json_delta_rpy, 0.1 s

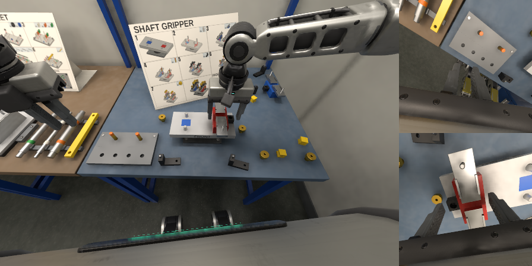R 409 -118 100, 0 0 -100, 13 99 0, 82. L 346 285 187, 0 0 -100, 24 -97 0, 22. Base. Head -6 54. Camera 113 -7 428, 58 -6 -81, -10 -100 0

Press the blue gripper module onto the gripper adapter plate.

{"right": {"position": {"x": 6.1, "y": -8.7, "z": 11.1}, "rotation": {"roll": -0.1, "pitch": -0.5, "yaw": 0.0}}}
